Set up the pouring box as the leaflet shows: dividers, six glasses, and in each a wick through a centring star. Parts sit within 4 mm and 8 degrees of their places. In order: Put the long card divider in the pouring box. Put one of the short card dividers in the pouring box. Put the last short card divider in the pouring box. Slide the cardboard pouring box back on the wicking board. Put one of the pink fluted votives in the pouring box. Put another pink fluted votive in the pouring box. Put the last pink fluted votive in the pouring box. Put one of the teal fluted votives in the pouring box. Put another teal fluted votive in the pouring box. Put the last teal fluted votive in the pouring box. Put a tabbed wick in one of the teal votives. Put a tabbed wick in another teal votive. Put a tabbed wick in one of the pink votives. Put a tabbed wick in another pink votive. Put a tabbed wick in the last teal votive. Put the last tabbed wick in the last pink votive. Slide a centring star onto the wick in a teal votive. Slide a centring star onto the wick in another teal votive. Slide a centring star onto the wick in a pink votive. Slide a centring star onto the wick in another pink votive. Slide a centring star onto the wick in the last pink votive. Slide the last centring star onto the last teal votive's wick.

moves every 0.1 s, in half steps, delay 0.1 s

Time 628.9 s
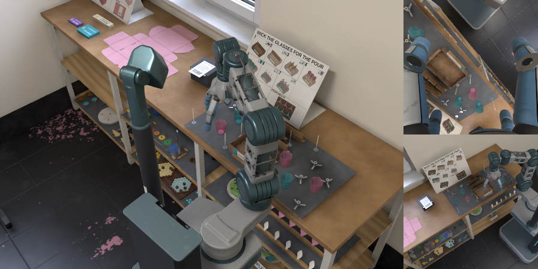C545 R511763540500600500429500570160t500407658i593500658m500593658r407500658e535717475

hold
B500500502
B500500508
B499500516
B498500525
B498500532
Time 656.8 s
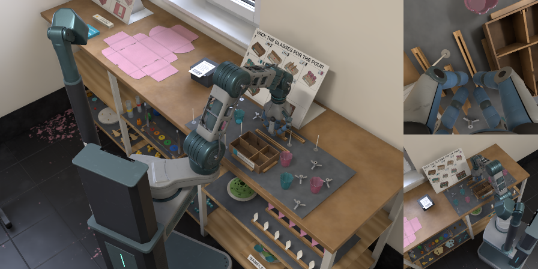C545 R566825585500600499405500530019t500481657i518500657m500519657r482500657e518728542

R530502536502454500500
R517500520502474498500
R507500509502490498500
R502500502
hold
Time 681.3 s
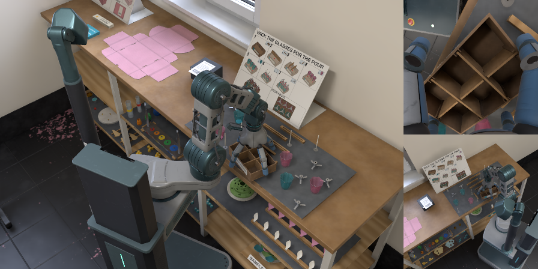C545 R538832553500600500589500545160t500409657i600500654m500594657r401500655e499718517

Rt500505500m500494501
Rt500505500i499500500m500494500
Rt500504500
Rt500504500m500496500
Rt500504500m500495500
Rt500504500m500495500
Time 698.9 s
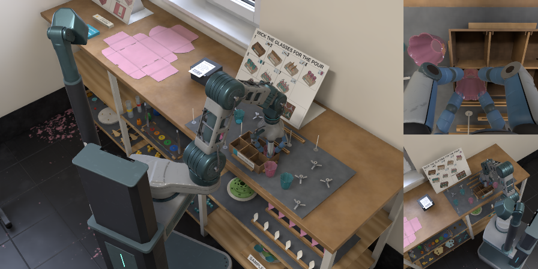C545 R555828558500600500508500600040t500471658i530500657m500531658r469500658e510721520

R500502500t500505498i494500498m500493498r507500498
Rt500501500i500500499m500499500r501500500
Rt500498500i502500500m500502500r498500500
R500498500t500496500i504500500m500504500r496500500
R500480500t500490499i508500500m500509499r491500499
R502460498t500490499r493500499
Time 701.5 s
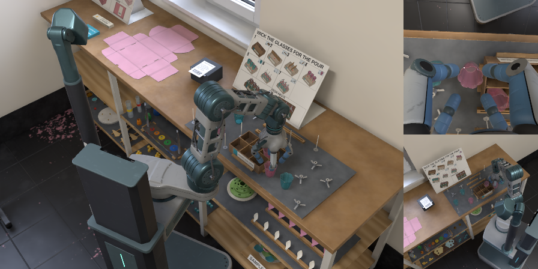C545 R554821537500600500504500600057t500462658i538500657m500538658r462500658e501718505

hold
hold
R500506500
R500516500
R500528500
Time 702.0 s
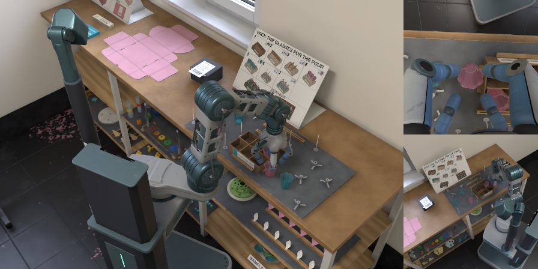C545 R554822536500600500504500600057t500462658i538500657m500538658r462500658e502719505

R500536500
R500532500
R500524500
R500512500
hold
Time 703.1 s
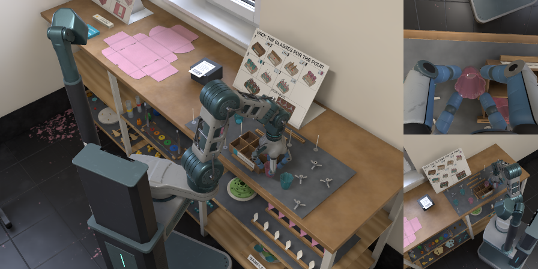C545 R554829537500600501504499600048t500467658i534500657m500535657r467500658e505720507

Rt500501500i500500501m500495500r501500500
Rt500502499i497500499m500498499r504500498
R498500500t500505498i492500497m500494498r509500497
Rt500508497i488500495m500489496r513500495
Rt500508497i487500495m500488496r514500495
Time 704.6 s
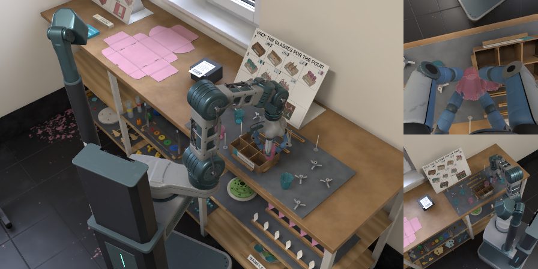C545 R552808544501600500541500591042t500471657i531500657m500532657r470500658e496717507

R486498555500578502500
R486500555500578502500e506500529
R484500555500578500500e506500527
R484500555502578500500
R486506553502576500500
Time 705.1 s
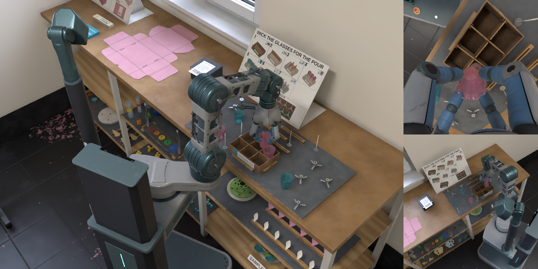C545 R548807558500600499591501542042t500471657i531500657m500532657r470500658e497717516

R487518548500572500500
R489530538500556500500
R493538523500536500500
R498530510502518500500
R498516502
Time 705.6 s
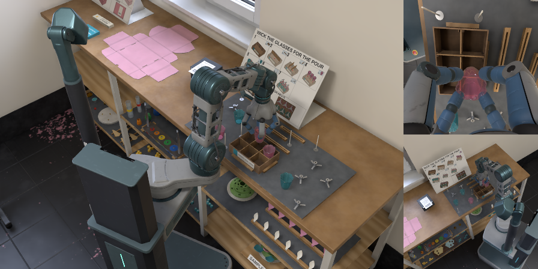C545 R546814568499600499600501494042t500471657i531500657m500532657r470500658e499718524

hold
hold
hold
R502504500500506500500
R502510500500512500500
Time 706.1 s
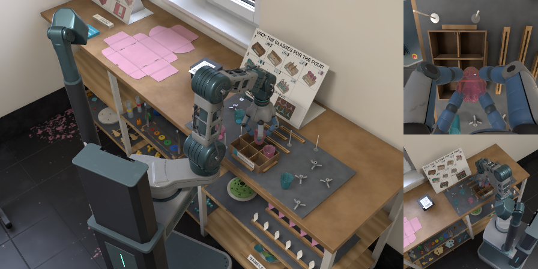C545 R546815568500600500600500492042t500471657i531500657m500532657r470500658e499718524

R502524500500510500500
R500538500500506500500
R500548500m500488495
R500548500
R500538498
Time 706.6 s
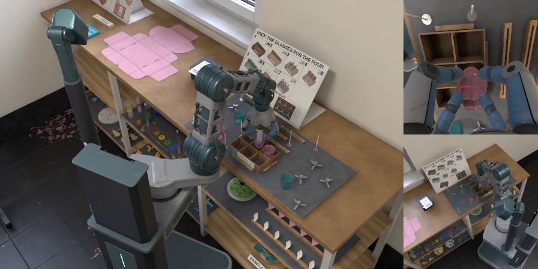C545 R546824568499600500599501486042t500471657i531500657m500531657r470500658e503719528

R500524498
R500512500
hold
hold
Rt500505499i491500497m500491497r510500497
R500502500t500502500i497500499m500497499r503500499
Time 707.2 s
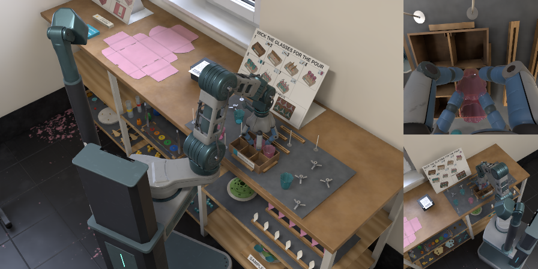C545 R546829568500600500599500486042t500470657i531500657m500531657r470500658e504719529

Rt500499500i501500500m500501500r499500500
R500496500t500497500i503500500m500503500r497500500
R500478500t500495500i505500500m500505500r495500500
R496458503t500493500i506500500m500507500r492500500
R483442509500502500500t500495500i504500500m500504500r495500500
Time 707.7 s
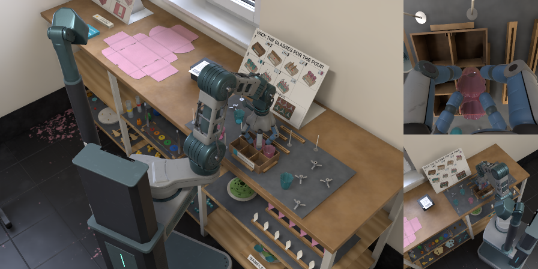C545 R546824568500600501599500486053t500465658i536500657m500537657r465500658e502719527

R464440519498504500500m500501500
R435458536498508500500
R406484550500510500500
R389498559500512500500e466498505
R386502561498514500500
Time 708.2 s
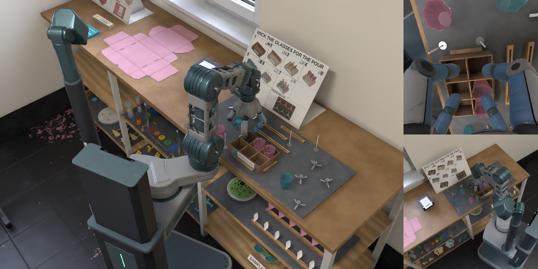C545 R527816579501600500598499478057t500462658i538500657m500538657r462500658e491717525

R393506556498512502500
R405512553500510502500
R435522536
R464530519500504500500
R487522506
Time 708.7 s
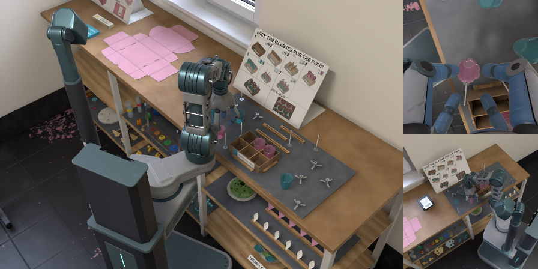C545 R507820590501600499595499470057t500462658i538500657m500538657r462500658e487717532

hold
R500500500502500502500
hold
R500500500
R500502500
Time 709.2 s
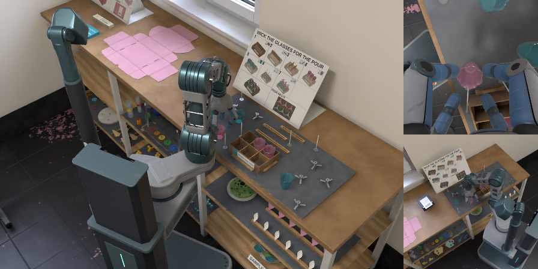C545 R506821590500600500595500470057t500462658i538500657m500538657r462500658e487717532

R500510500500498500500
R498522500
R498534500
R500536500
R502528500
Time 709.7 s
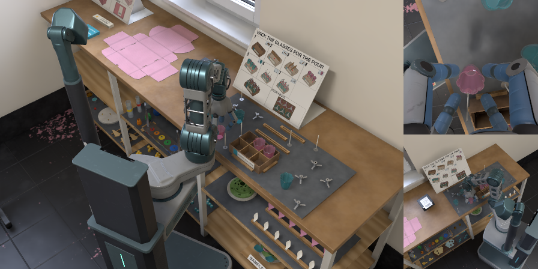C545 R506827591500600500596500471057t500462658i538500657m500538657r462500658e488717537

R500516498
hold
hold
hold
Rt500505500i495500500m500496500r506500499
hold
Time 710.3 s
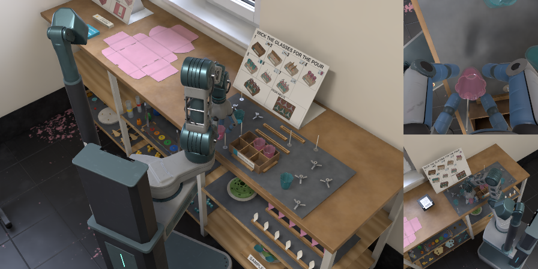C545 R506829590500600500596500471055t500463658i537500657m500537657r463500658e489717538

Rt500505500i495500500m500496500r506500500
Rt500505500i495500500m500496500r505500500
Rt500505500i495500500m500496500r504500500
Rt500505500i499500500m500496500r501500500
Rt500502499i497500499m500498499r504500499
Rt500505498i492500497m500493498r509500497
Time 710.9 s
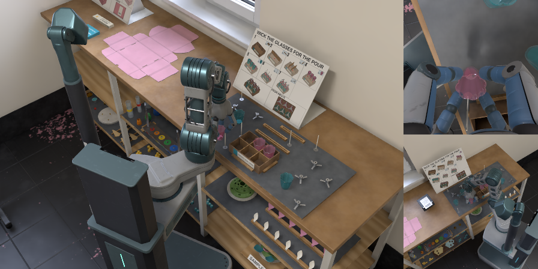C545 R506829590500600500596500471044t500470658i532500658m500533658r469500658e489717538

Rt500507496i487500495m500488495r513500495
Rt500508497r513500495
R500488500
R502468500
R514448496500498500500
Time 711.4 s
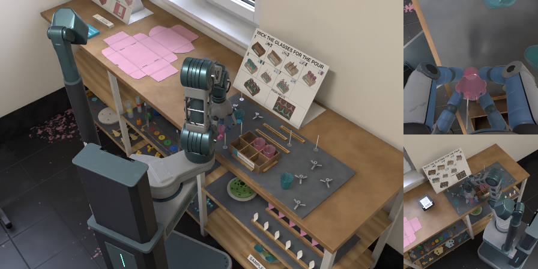C545 R506826590500600500596500471042t500471657i531500657m500532657r470500657e488717536

R533434489500494500500
R560442479500488500500
R586468469498482500500
R600490465498480500500
R602500465500480500500
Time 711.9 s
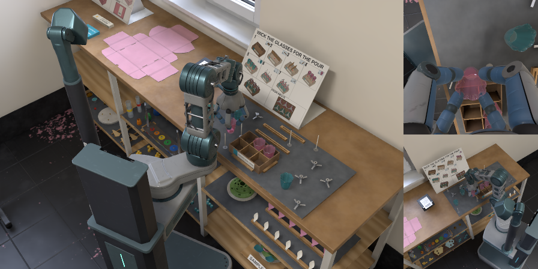C545 R523815584500600500598500482042t500471657i531500657m500532657r470500657e491717529

R584500469500482500500e538504496
R559500477500488498500
R533500489500494498500
hold
R502500500
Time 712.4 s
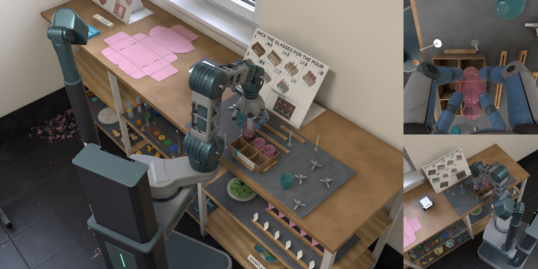C545 R537815579500600500600500492042t500471657i531500657m500532657r470500657e497718528

hold
hold
R500506500
R500514498500502500500
R500530498
R500542500500502500500
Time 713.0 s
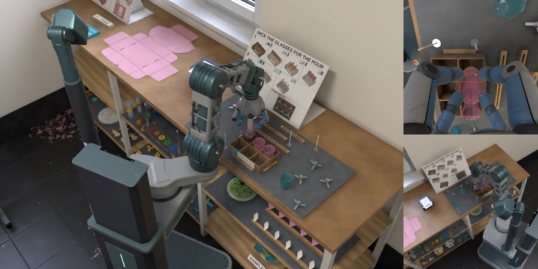C545 R537818579500600500600500491042t500471657i531500657m500532657r470500657e498718530

R500546500
R500542500
R500530498
R500518500
R500508500
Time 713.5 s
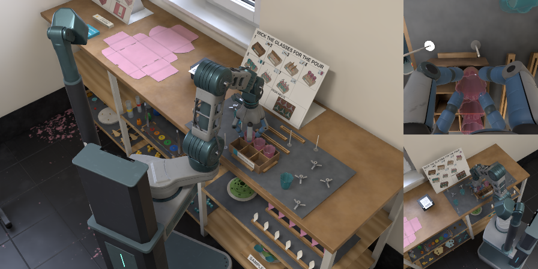C545 R537828579500600500600500491042t500471657i531500657m500532657r470500657e501719534

hold
hold
R500502500t500504499i494500498m500494498r506500498
Rt500499500i499500500m500499500r501500500
Rt500498500i502500500m500502500r498500500
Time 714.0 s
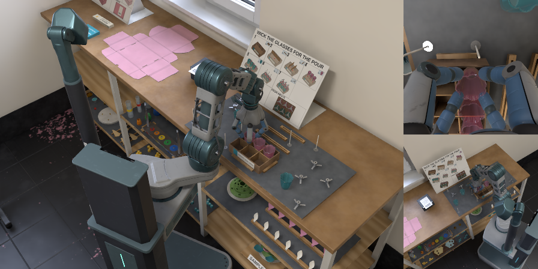C545 R537829579500600500600500491044t500469657i532500657m500532657r469500658e501719534

R500496500t500496500i504500500m500504500r496500500
R500478500t500493500i507500500m500507500r493500500
R499458504
R495442519500502500500i503500500m500502500
R490438540500504500500
R481460576500506500500
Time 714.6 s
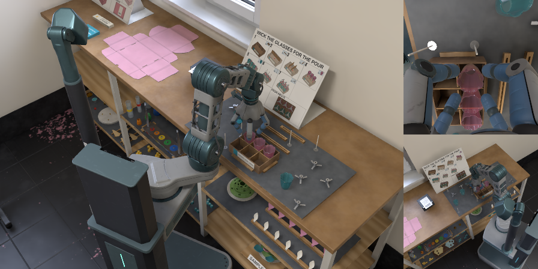C545 R536819581500600500599500490057t500462657i538500657m500539657r462500658e497718532

R473486605498508500500
R470504622498510500500
R469512620500510500500
R477522590502508500500
R484530559
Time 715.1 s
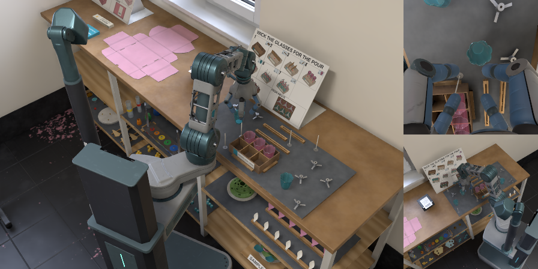C545 R529817609500600499598500482057t500462657i538500657m500538657r462500658e498722553

R494522527502502500500
hold
hold
hold
R500508502
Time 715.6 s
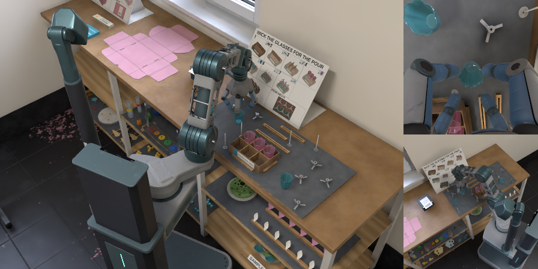C545 R528821614500600500598500480057t500462657i538500657m500538657r462500658e499723557

R498516502
R498530502
R500538502
R502534500
R500522500
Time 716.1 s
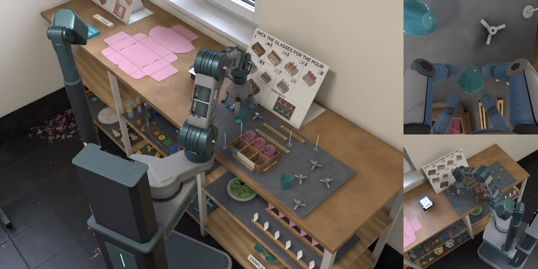C545 R528827615500600500598500481057t500462657i538500657m500538657r462500658e500725560

R500510498
hold
hold
hold
Rt500505500i495500500m500496501r506500500
hold
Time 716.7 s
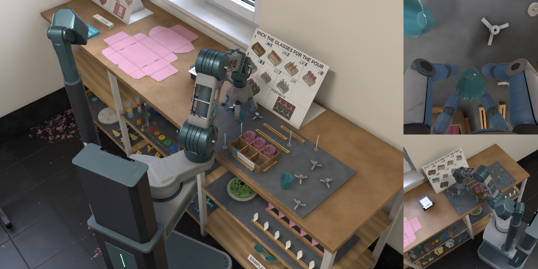C545 R528829614500600500598500481056t500462657i538500657m500538657r462500658e501725560

Rt500505500m500496500r506500500
Rt500505500i495500500m500494500r506500500
Rt500505500i495500500m500494500r506500500
Rt500501500i499500500m500498500r501500500
Rt500503499i496500499m500495498r506500498
Rt500506497i491500496m500490495r511500495
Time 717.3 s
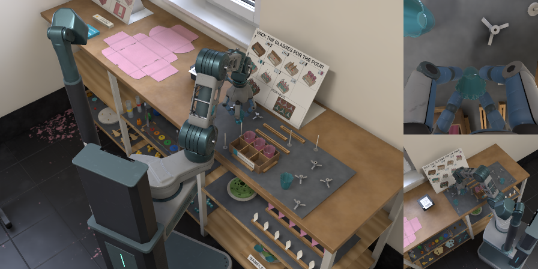C545 R528829614500600500598500480045t500469658i533500658m500533658r468500658e500725560

Rt500508497i487500495m500487495r514500494
hold
R500492500
R500476500
R499454494e496490472
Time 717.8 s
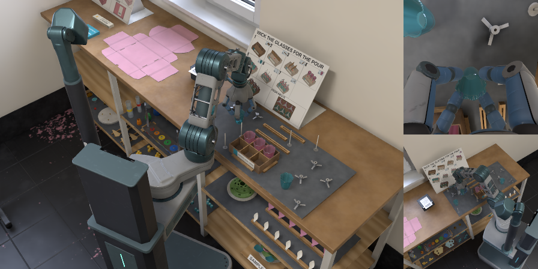C545 R528828614500600500598500481042t500470657i531500657m500531657r470500657e500724559

R500430484
R500414460500498500500
R497410436500494500500
R495426412498492500500
R497450397498492500500
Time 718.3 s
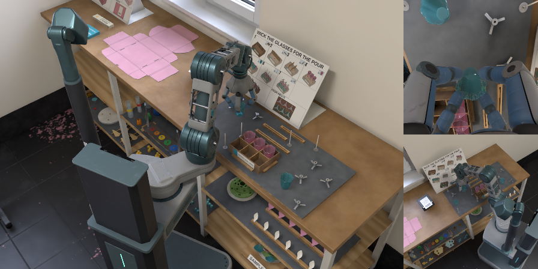C545 R528809604501600501599499483042t500470657i531500657m500531657r470500657e495718541

R498474393498492502500
R496492391498492502500
R497514397498492500500
R497540410498494500500
R496554434498496502500
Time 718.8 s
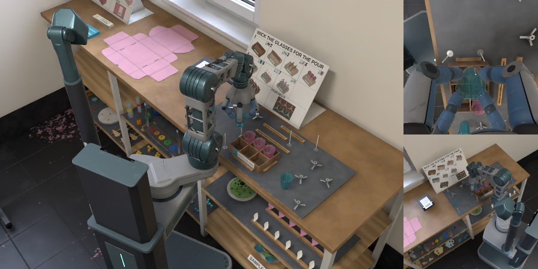C545 R527806577501600501600499490042t500470657i531500657m500531657r470500657e488717519

R498552460
R499534482498498500500
R499516494
hold
hold
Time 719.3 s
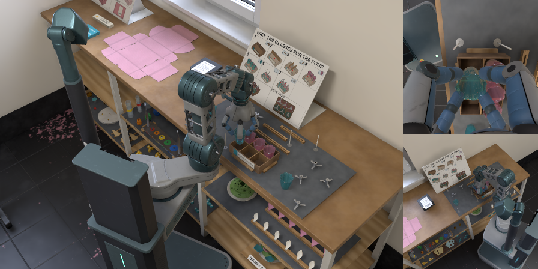C545 R526816570500600500600500492042t500470657i531500657m500531657r470500657e489717518

R500498500
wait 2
R500506500500502500500
R500516502500504500500
R500532502
R500542502
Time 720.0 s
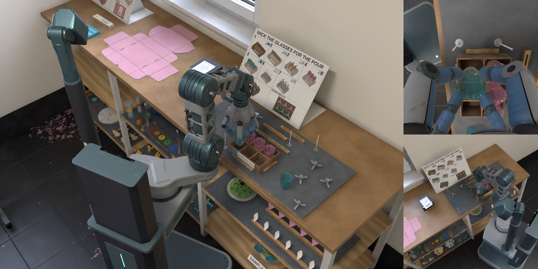C545 R526819570500600500600500490042t500470657i531500657m500531657r470500657e490717520

R500544500
R500540500
R500530500
R500518500
hold
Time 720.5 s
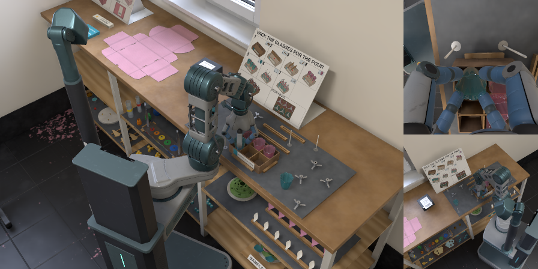C545 R526828570500600499600500491042t500470657i531500657m500531657r470500657e493717525

R500502500
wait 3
Rt500504499i494500498m500494498r506500498
R500502500t500501500i499500500m500499500r500500499
Rt500498500i502500500m500502500r498500500
R500496498t500496500i504500500m500504500r496500500
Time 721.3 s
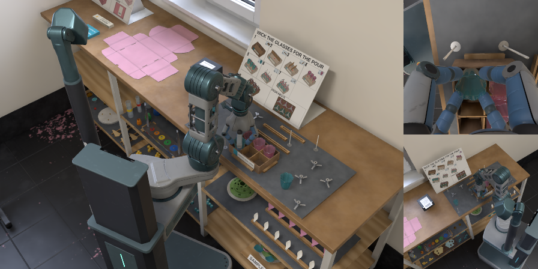C545 R526829570500600500600500491045t500469657i532500657m500532657r468500657e493717526

R498478498t500493500i507500500m500506500r494500500e495500481
R498456500i505500500r494500500
R495438509r496500500
R487434524m500501500
R472456555
